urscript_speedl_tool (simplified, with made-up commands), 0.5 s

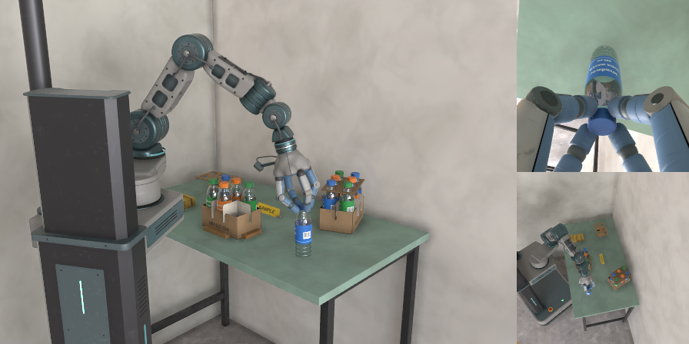R 120 538 1456, 27 95 -12, 88 -20 42, 23, tips 0 -21 157, 20 0 157, 0 21 158, -22 0 158. Base. Camera 696, 0 29 96, 100 1 0

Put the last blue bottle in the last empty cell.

speedl(in_tool([0.086, -0.027, -0.199, -0.02, 0.06, -0.34]), a=5)
rq_move(242)
set_thumb([0.000, 0.006, -0.003])
set_index([-0.007, 0.000, -0.004])
set_middle([0.000, -0.009, -0.006])
set_ring([0.009, 0.000, -0.004])
set_base([0.000, 0.000, 0.000])
